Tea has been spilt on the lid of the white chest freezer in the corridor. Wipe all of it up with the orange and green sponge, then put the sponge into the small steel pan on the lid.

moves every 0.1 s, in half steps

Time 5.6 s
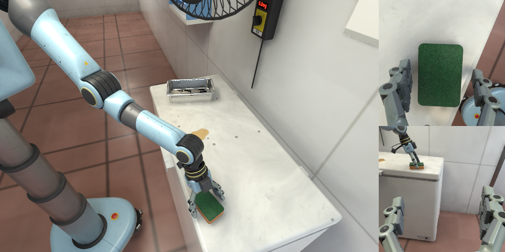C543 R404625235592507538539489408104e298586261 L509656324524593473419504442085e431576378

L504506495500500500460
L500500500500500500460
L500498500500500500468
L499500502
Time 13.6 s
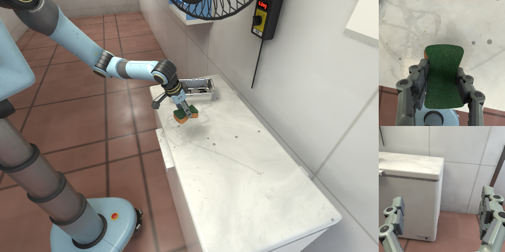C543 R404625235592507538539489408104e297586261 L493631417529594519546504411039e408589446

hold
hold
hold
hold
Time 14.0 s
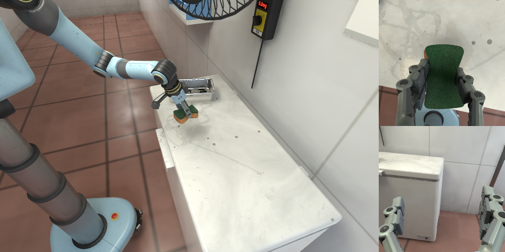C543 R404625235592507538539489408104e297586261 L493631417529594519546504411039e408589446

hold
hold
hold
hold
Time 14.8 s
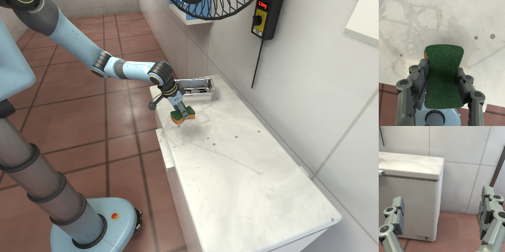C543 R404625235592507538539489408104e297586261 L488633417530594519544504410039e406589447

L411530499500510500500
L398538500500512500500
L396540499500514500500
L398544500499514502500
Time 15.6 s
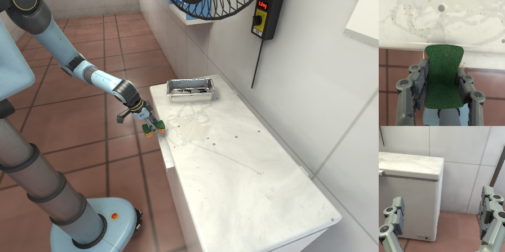C543 R404625235592507538539489408104e297586261 L455653415532593515531504405039e373591453

L506574485
L521548472
L526524461
L529508447
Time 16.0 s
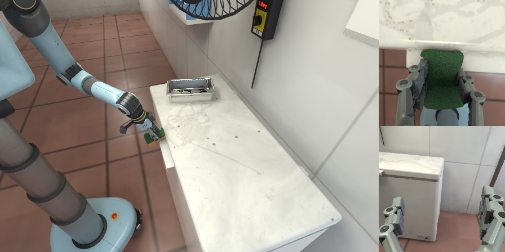C543 R404625236592507538539489408104e297586261 L458662410532593515532505405039e371596442

L531504439
L530500430
L529494428
L526474430
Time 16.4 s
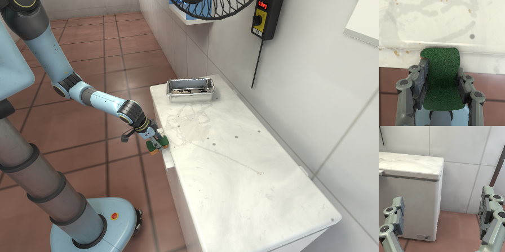C543 R404625235592507538539489408104e297586261 L462661397532594515531505405039e374601427

L523450440
L527428457
L529420473
L527428488
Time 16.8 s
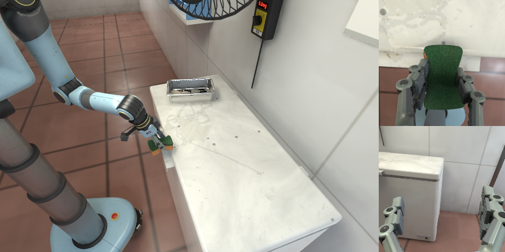C543 R404625235592507538539489408104e297586261 L467648388532594515531504405039e378602418

L522444494
L513468499
hold
hold
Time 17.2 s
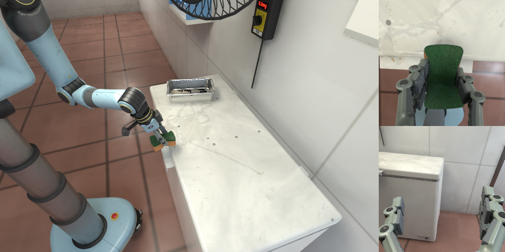C543 R404625236592507538539489408104e298586261 L470643388532594515531504405039e382602417

hold
L524510506
L549522512
L570542519
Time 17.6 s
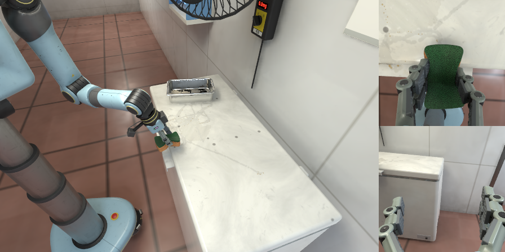C543 R404625235592507538539489408104e297586261 L476645390532594515531504405039e386601419

L574558525
L562562544
L540552563
L505532589500496500500
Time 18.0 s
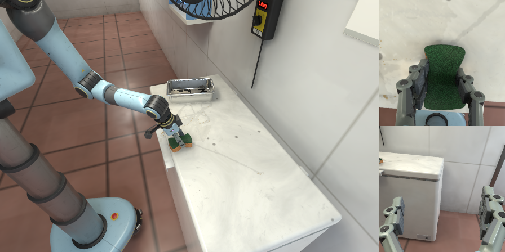C543 R404625235592507538539489408104e297586261 L487656399532594515531504405039e397599424

L476516607500492500500
L456510623500484500500
L452508627500478500500
L454508628499466502500
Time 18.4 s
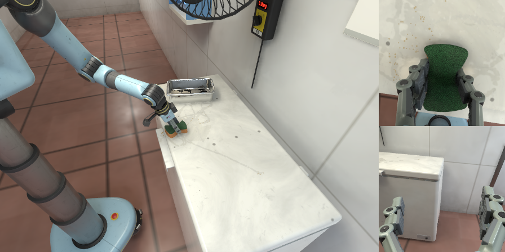C543 R404625235592507538539489408104e298586261 L479657422531593518543503410039e393593446

L461508627501454503500
L469506624501440503500
L478506621501430503500
L509506615501422503500
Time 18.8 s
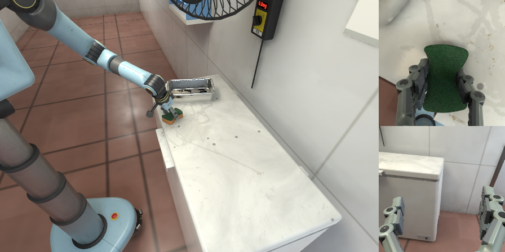C543 R404625235592507538539489408104e298586261 L474657446521594529576503435039e393583463

L542506605501420503500
L574506586502422501500
L590506565500430500500
L603504540500446500500
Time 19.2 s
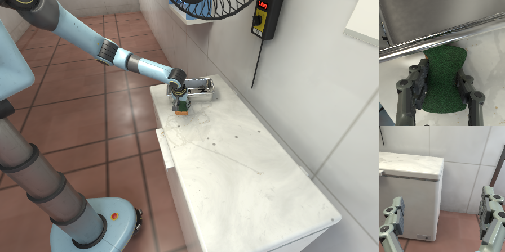C543 R404625235592507538539489408104e297586261 L489657461503594535598504479039e409581458

L608504523500464500500
L612504509503494499500
L610504502503526499500
L605504495501560498500
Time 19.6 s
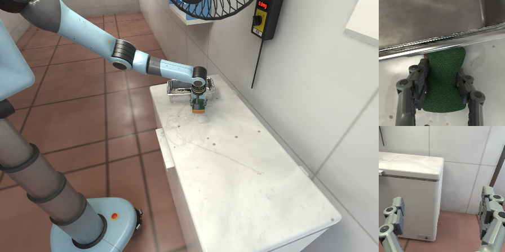C543 R404625235592507538539489408104e297586261 L510657463503594535597505478039e432577440

L595504487501582498500
L576504470501588498500
L556504450501580498500
L527504427501556498500
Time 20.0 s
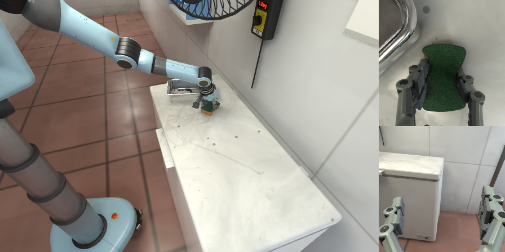C543 R404625235592507538539489408104e297586261 L523657457521594528572505431039e438573435

L501504411499528497500
L470506413499504497500
L445506426498488499500
L416508453497478501500
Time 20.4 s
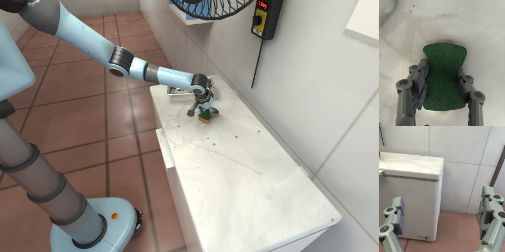C543 R404625235592507538539489408104e297586261 L517657442523593528571504430039e430581434

L397508477497476501500
L383508493
L381508493499500502500
L392506482498520504500
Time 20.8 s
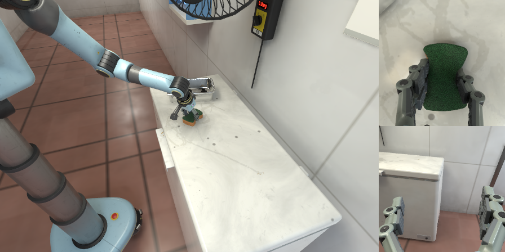C543 R404625236592507538539489408104e298586261 L496657439522593530575503434039e412588445

L406502470498532504500
L425474466498532504500
L440444463501528503500
L443434451499530502500
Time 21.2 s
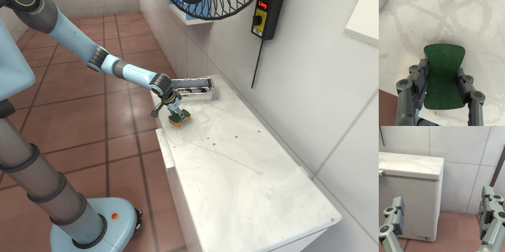C543 R404625236592507538539489408104e298586261 L483650433527593525560504420039e399587455

L429448437499534502500
L420466428499536502500
L418478428499536502500
L430486439499530502500
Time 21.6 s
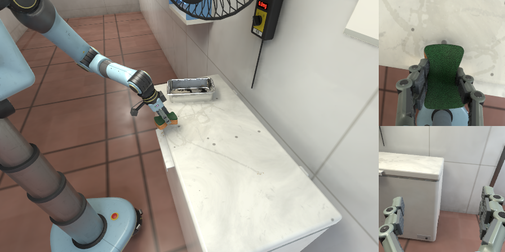C543 R404625235592507538539489408104e297586261 L468643419531593517539504408039e388588458

L447490456500522500500
L472494475500514500500
hold
hold
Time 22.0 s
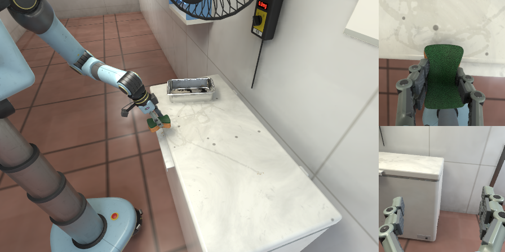C543 R404625235592507538539489408104e297586261 L463642415533593515531504405039e381590455

hold
L485508509498500510500
L471520516495500517500
L460542526494500524500
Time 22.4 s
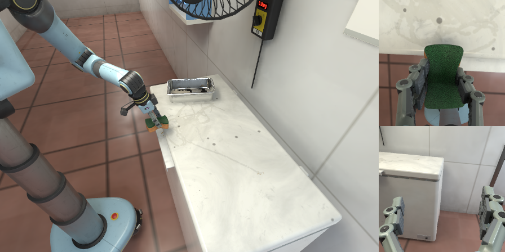C543 R404625235592507538539489408104e297586261 L460645417526596513531504405039e382588458

L460558528493500527500
L474568526491500527500
L494566524492500525500
L515548515496500515500
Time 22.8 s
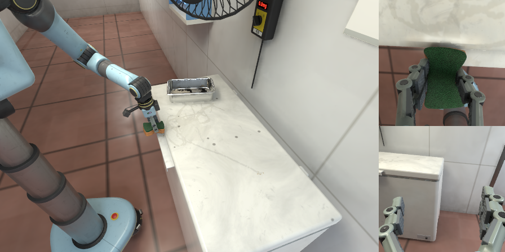C543 R404625235592507538539489408104e297586261 L455658422508599507530504405039e384586461

L528524506
L532510481
L535504459
L536506442
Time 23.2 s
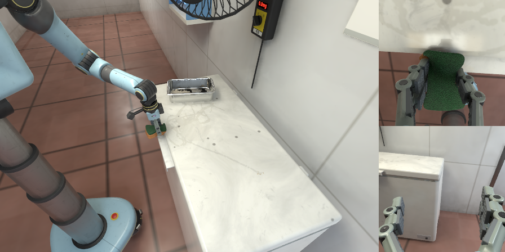C543 R403625236592507538539489408104e297586261 L459658418506599508531506405039e388590455

L537502433499500497500
L531488428499500493500
L526466429499502487500
L531446433502504479500
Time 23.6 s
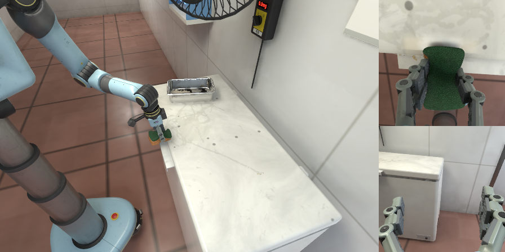C543 R404625235592507538538489408104e297586261 L465654404512599509531505405039e389596441

L541436441507504475500
L560440441506508476500
L580452441503516482500
L598470440500524489500
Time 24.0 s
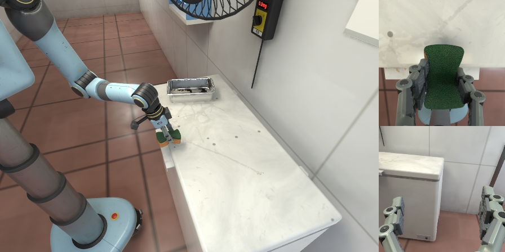C543 R404625235592507538539489408104e297586261 L478644392527596511524504403039e392600426

L608484442501528494500
L610492443499530497500
L611492443499530497500
L611492443499532497500
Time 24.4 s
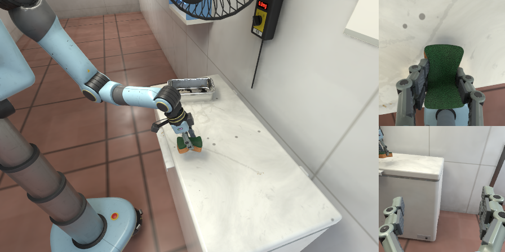C543 R404625236592507538539489408104e297586261 L499642381530595504504504400039e409596414

L612492442500532496500
L612492442500532496500
L610492443500530496500
L609492444500530496500
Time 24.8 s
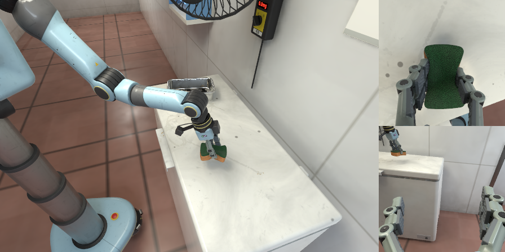C543 R404625235592507538539489408104e297586261 L521641369531595498482504402039e427586402

L604492447499528493500
L584492458499522493500
L557494470500516496500
L528496486
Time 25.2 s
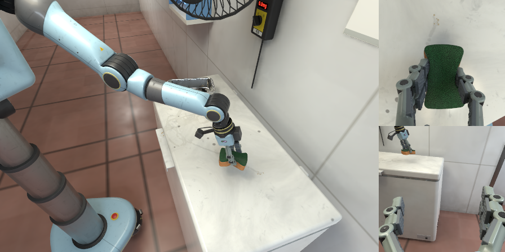C543 R404625235592507538539489408104e297586261 L536640361533594493468504405039e443569392

L511498496
hold
hold
hold
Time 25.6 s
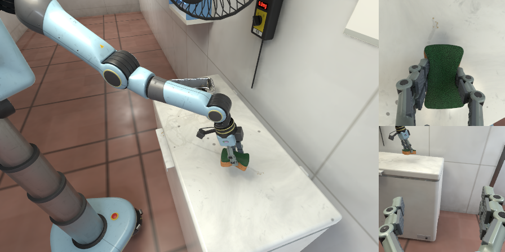C543 R404625235592507538539489408104e297586261 L537640361534594493468504405039e445567391

R500500500
R500502500
R500506500e500508500 L499498502e496516505
R499512502e498514499 Le495524507
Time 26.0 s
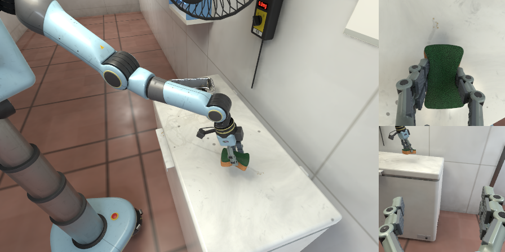C543 R404626235592507538539489408104e298587261 L537640361534594493468504405039e445568391

R497516501e498518499 Le496528505
R498518499e498518499 L500496500e496526505
R500522500e500524500 L498498499e496532505
R500526500e500528500 Le496536505
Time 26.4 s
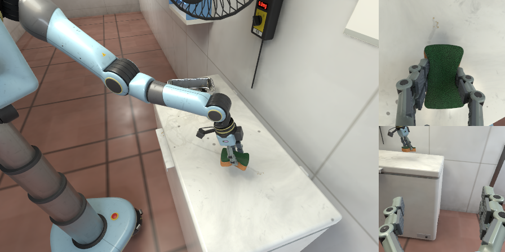C543 R404631235592507538539489408104e297591261 L537640361534594493468504405039e443574392

R499530502e500530500 Le498538506
R500534500e500534500 Le498540506
R500536500e500536500 Le498542504
R500538500e500540500 L499498502e499544506
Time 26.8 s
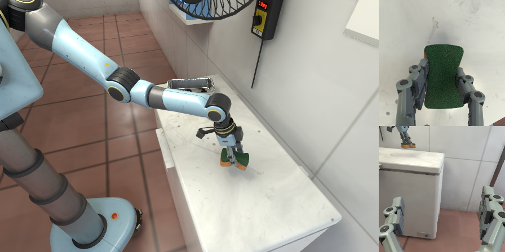C543 R404638235592507538539489408104e298598261 L537640361534594493468504405039e443582393

R500540500e498540499 Le500544504
R499544502e498544499 Le500546504
R499544502e498546499 Le503546503
R498546499e498546499 Le504546502
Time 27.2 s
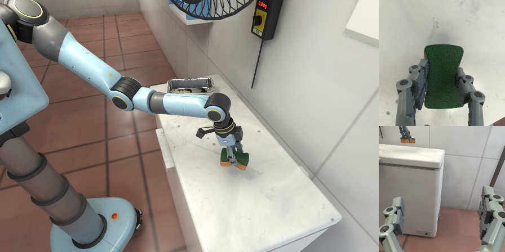C543 R404647236592507538539489408104e297606261 L537640361534594493468504405039e443591394

R498548499e501546498 L498498499e506544502
R500550500e502546501 Le506542501
R499550502e504548502 Le506540501
R500548500e502546501 Le508538501
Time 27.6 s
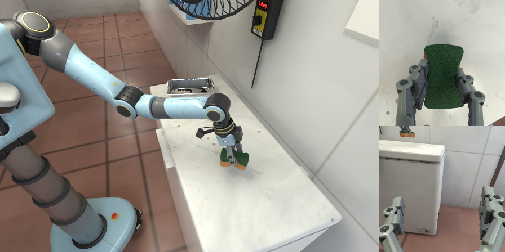C543 R404657236592507538539489408104e298616260 L537640361534594493468504405039e444599394

R500548500e502546501 Le509538499
R500548500e503546499 L499500502e509538499
R499548502e500546500 Le509538499
R500546500e500544500 Le510538498
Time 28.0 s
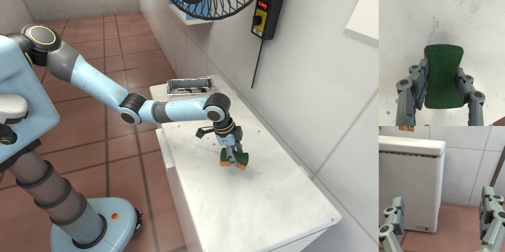C543 R404667236592507538539489408104e298625260 L537640361534594493468504405039e446607394

R500544500e499544497 Le512536498
R498542499e497542497 L498500499e512536498
R497540501e495542496 Le512534497
R499536502e493540495 Le512534497
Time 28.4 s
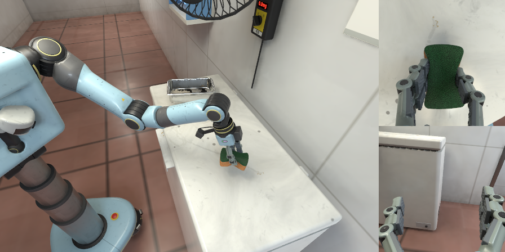C543 R404675236592507538539489408104e298634260 L537640361534594493468504405039e448614393

R500534500e495538496 Le512532497
R500530500e497532497 L500500500e512526498
R500528500e499528497 Le510520498
R500524500e501524498 Le507518499
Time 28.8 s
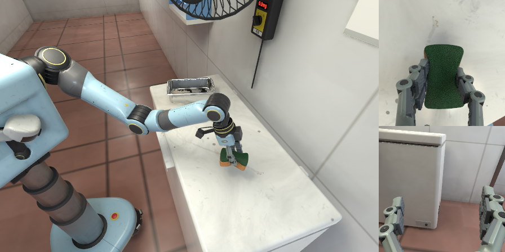C543 R404681236592507538539489408104e297640259 L537640361534594493468504405039e451620392

R500520500e501520498 L499502502
R500514500e500514500
R500512500e500512500
R500508500
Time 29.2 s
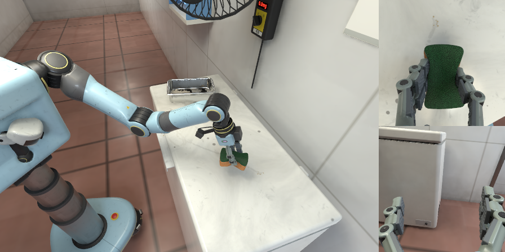C543 R404684235592507538539489408104e297644259 L537640361534594493468504405039e452622392

hold
hold
R497502501
hold
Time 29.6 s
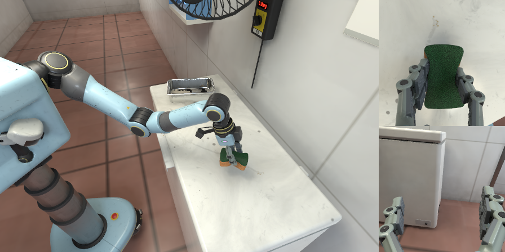C543 R404684235592507538539489408104e297644259 L537640361534594493468504405039e452622392

hold
hold
L516506487498504499500
L536518472499506497500
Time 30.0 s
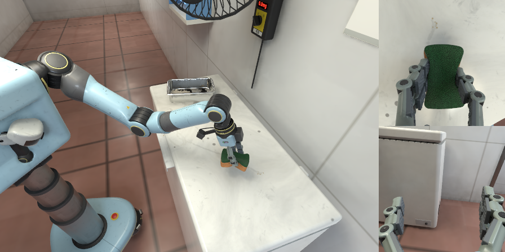C543 R404684236592507538539489408104e297644259 L539641360534594492467504406039e452622392

L558538462501506498500
L569556462500504500500
L567562476
L560562493
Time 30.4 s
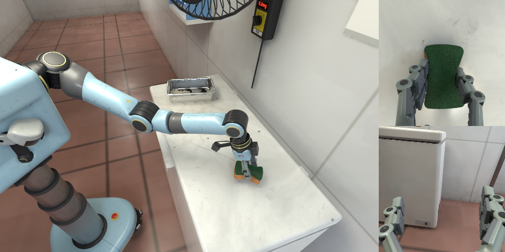C543 R404685235592507538539489408104e297644259 L551652354533594491464504407039e457610386

L548548516
L536528537499498497500
L528514556499494497500
L524510567501492498500
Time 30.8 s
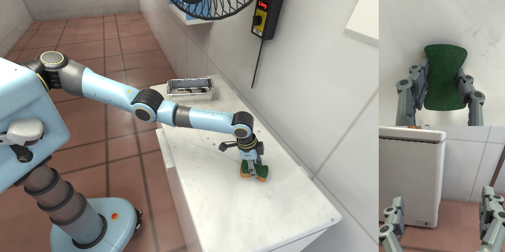C543 R404685235592507538539489408104e297644259 L558657361535593491467503406039e462598387

R502498501 L517508572502490501500
L511506576502490501500
L500492576500488500500
L488472573500486500500
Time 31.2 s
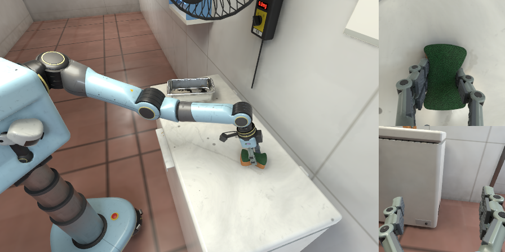C543 R404684235592507538539489408104e297644259 L560656375535593494474504404039e462602394

L468450569500482500500
L444434563500478500500
L425438557502478501500
L420450550502478501500
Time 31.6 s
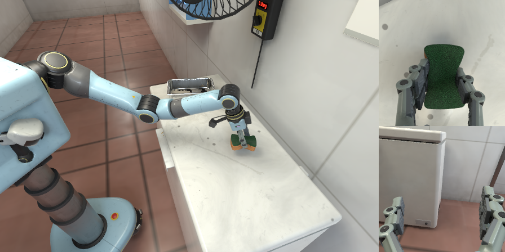C543 R404684235592507538539489408104e297644259 L549644387536593499487504401039e457617405

L431470538501482503500
L448484525499486502500
L470492515499490502500
L484498506
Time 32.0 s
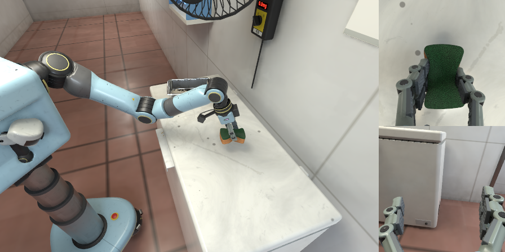C543 R404684235592507538539489408104e297644259 L540641392536593502497504400039e453624412

hold
hold
hold
hold
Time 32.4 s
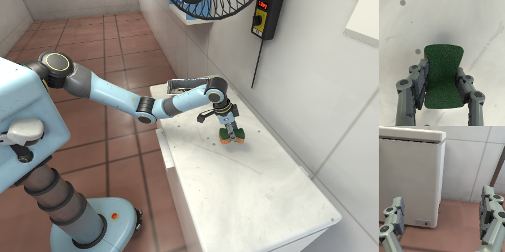C543 R404684235592507538539489408104e297644259 L540641392536593502497504400039e453624413

R500496500
R500492500 L500500500
R500486500e500488500 Le496492500
R500482500e503482503 Le494486499
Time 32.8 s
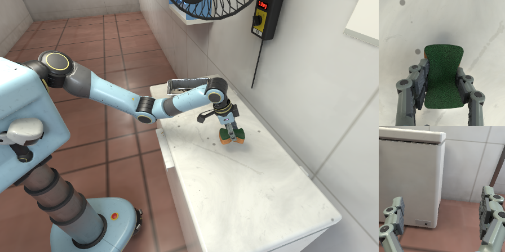C543 R404682235592507538539489408104e296643259 L540641392536593502497504400039e452624412

R499478502e503478503 Le491482501
R497476501e501476503 Le491482501
R500470500e501472503 Le490480502
R500464500e502466501 L500500500e488476502
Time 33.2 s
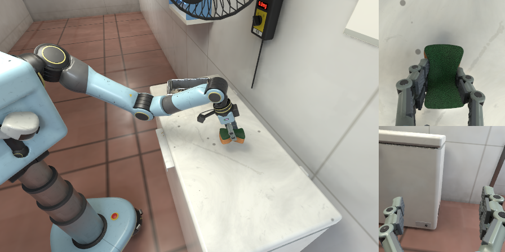C543 R404677235592507538539489408104e297638259 L540641392536593502497504400039e451620413

R500462500e501464503 Le488474502
R500460500e501460503 Le487470501
R500458500e501458503 Le487468501
R499454502e501456503 L500500500e487466499
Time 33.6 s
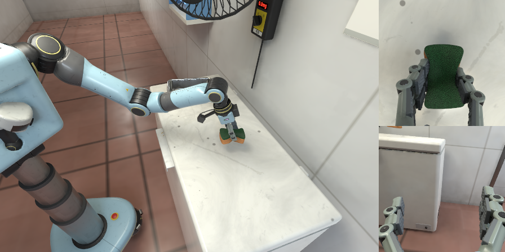C543 R404669235592507538539489408104e297630260 L540641392535593502497504400039e448614413

R497452501e499456502 Le487464499
R498452499e499454502 Le489464500
R500452500e500454500 Le489464500
R500452500e500454500 L500498500e490464498
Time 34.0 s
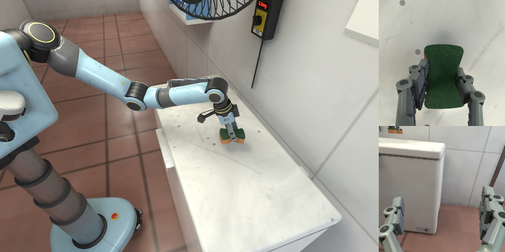C543 R404659235592507538539489408104e297621260 L540641392535593503497504400039e446607413

R499450502e499454502 Le491462496
R500452500e500454500 L500498500e491460496
R500454500e502454501 Le493460497
R500456500e502456501 Le493460497
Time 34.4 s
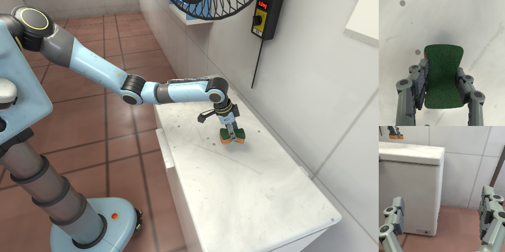C543 R404650235592507538539489408104e297612260 L540641392535593502497504400039e444599412

R499458502e501456503 L500498500e493460495
R497460501e503458503 Le495460496
R498464499e504462502 Le495464496
R500468500e502468501 Le497470497
